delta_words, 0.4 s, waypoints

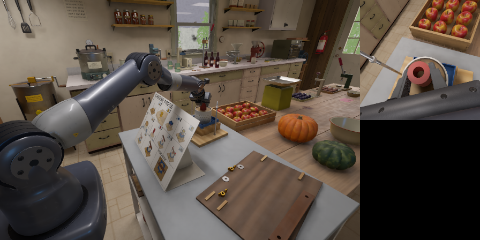R 137 363 966, 30 69 65, 91 0 -41, 38. Base. Camera 541, -1 43 90, 100 1 0

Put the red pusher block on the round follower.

R down 2 cw 1 open 16 B500500500
